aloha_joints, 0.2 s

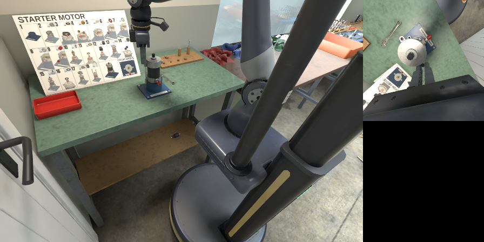R joints -33 30 79 0 72 142, 448 258 1005, -1 0 -100, -95 32 1, 9. Torso joints 481. Base. Camera -227 519 1353, 59 -43 -69, -51 -85 9
[-0.584, 0.530, 1.370, 0.003, 1.250, 2.480, 0.08, 0.481, 0.000, 0.000, 0.000]

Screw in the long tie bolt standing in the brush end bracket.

[-0.583, 0.533, 1.366, 0.004, 1.253, 2.548, 0.17, 0.481, 0.000, 0.000, 0.000]
